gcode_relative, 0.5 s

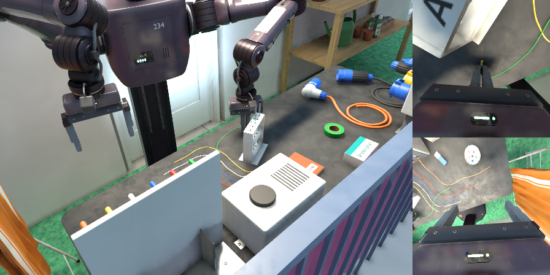R 508 -221 264, 0 0 -100, 0 -100 0, 110. L 344 245 18, 4 -1 -100, -34 -94 0, 4. Base. Camera 1129 -203 705, -73 27 -63, 39 92 -6

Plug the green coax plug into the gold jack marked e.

T1 G91 G1 X-0.1 Y0.1 Z0.1
T2 G91 G1 X2.7 Y-23.8 Z72.6 A0.0 B0.0 C0.0 S0.4
